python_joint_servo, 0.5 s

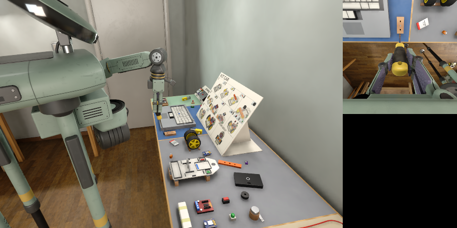R joints -95 111 58 127 52 106 -21, 482 133 169, -10 5 -99, -36 -93 -1, 32. Torso joints 615. Base. Camera 125 -665 555, 43 79 -44, 86 -50 -5
arm.servo_j([-1.662, 1.932, 1.019, 2.220, 0.908, 1.858, -0.358])
arm.gripper.move(0.032)
torso.move(0.615)
base.move(0.000, 0.000, 0.000)

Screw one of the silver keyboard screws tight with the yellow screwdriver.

arm.servo_j([-1.641, 1.903, 1.013, 2.219, 0.959, 1.778, -0.370])
arm.gripper.move(0.022)
